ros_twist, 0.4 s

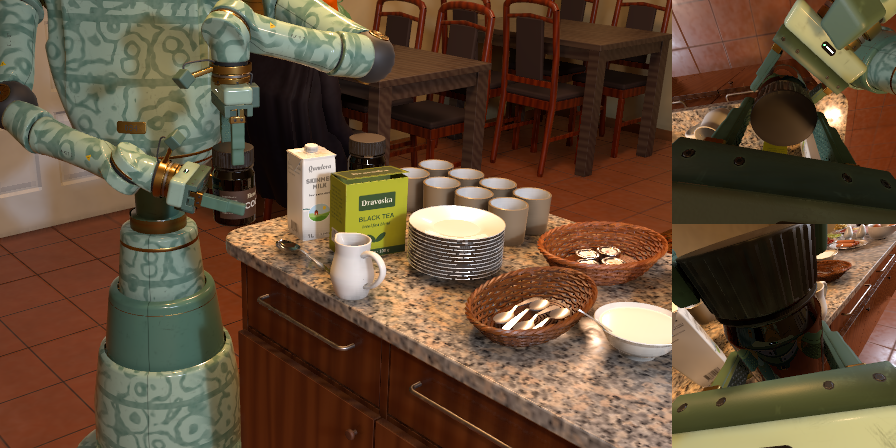R 385 268 1038, 1 97 -23, 100 -1 -1, 73. L 386 252 1126, -1 -1 -100, -92 -40 1, 69. Camera 1774 534 1533, -93 -7 -36, -8 100 2

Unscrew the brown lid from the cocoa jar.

right_twist: {linear: {x: 0.000, y: 0.000, z: 0.000}, angular: {x: 0.00, y: 0.00, z: 0.00}}
right_gripper: {position: 0.063}
left_twist: {linear: {x: 0.000, y: 0.001, z: 0.001}, angular: {x: 0.00, y: -0.01, z: 0.62}}
left_gripper: {position: 0.059}
